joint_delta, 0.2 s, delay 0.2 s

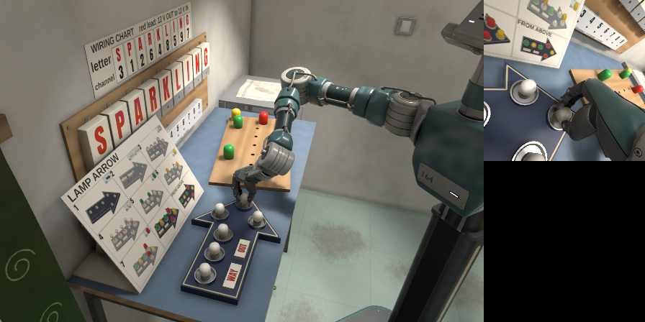R joints 88 67 -105 119 51 -100 132, 454 -343 57, 2 0 -100, 23 -97 1, 13, tips 2 34 122, 25 58 124, 7 67 125, -10 43 56, -22 42 50. Torso joints 708. Base. Camera 840 417 758, -37 -75 -55, -90 43 3

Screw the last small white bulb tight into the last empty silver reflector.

R499517495518475520458503t500498500i500502500m500502500r500499501l500500500 B500500500
